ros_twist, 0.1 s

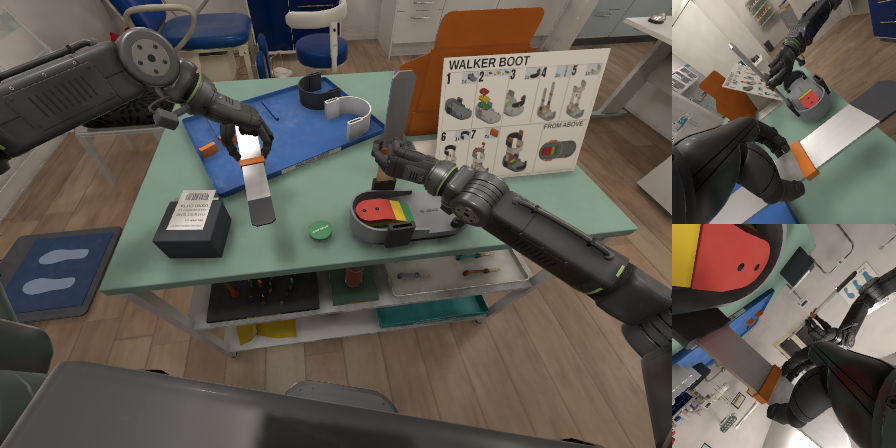R 585 -40 192, 96 29 2, -29 96 -2, 34, tips 9 15 104, 17 62 105, 4 62 105, -9 36 47, -18 35 43. L 512 229 199, 1 -1 -100, -42 91 -1, 35, tips 13 -13 105, 19 -60 105, 6 -60 105, -8 -36 47, -18 -35 43. Base. Head 8 54. Camera 122 11 539, 58 8 -81, 14 -99 0

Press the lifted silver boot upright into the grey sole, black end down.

right_twist: {linear: {x: 0.002, y: -0.004, z: 0.050}, angular: {x: 0.00, y: 0.00, z: 0.00}}
right_gripper: {position: 0.019}
right_thumb: {thumb_x: 0.000, thumb_y: 0.000, thumb_z: 0.000}
right_index: {index_x: 0.000, index_y: 0.000, index_z: 0.000}
right_middle: {middle_x: 0.000, middle_y: 0.000, middle_z: 0.000}
right_ring: {ring_x: 0.000, ring_y: 0.000, ring_z: 0.000}
right_little: {little_x: 0.000, little_y: 0.000, little_z: 0.000}
left_twist: {linear: {x: 0.004, y: -0.001, z: -0.002}, angular: {x: 0.00, y: 0.00, z: 0.00}}
left_gripper: {position: 0.020}
left_thumb: {thumb_x: 0.000, thumb_y: 0.000, thumb_z: 0.000}
left_index: {index_x: 0.000, index_y: 0.000, index_z: 0.000}
left_middle: {middle_x: 0.000, middle_y: 0.000, middle_z: 0.000}
left_ring: {ring_x: 0.000, ring_y: 0.000, ring_z: 0.000}
left_little: {little_x: 0.000, little_y: 0.000, little_z: 0.000}
cmd_vel: {linear: {x: 0.000, y: 0.000}, angular: {z: 0.00}}
head: {pan: 0.00, tilt: 0.00}
